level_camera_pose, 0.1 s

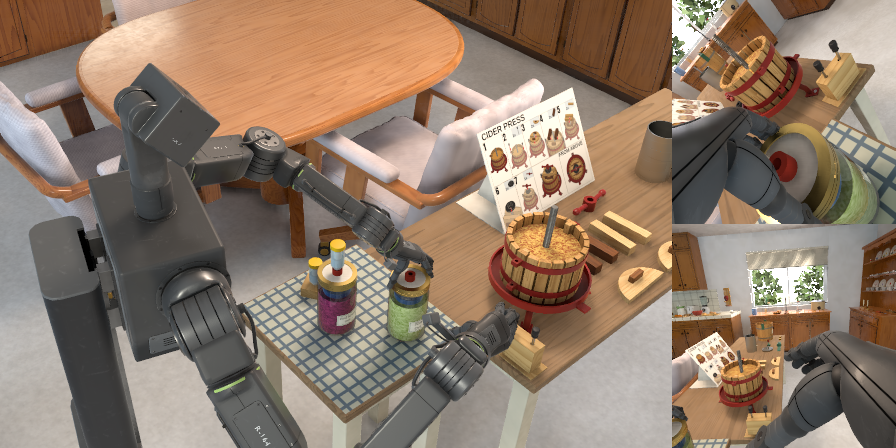R 256 1006 981, -8 62 78, 90 -29 32, 81, tips 13 -10 103, 18 89 104, 3 90 105, -11 90 102, -24 88 86. L 187 1274 1371, 0 100 0, -92 0 -39, 81, tips 12 11 103, 18 -91 103, 3 -89 105, -11 -84 102, -23 -80 90. Base. Camera 1441, 1 63 78, 100 -1 0
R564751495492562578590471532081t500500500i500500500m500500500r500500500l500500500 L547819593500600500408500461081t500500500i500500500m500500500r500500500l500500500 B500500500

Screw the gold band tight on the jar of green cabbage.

R564752495 L546821593499600500400499507074t501471504i500520505m500510501r501504501l500499500
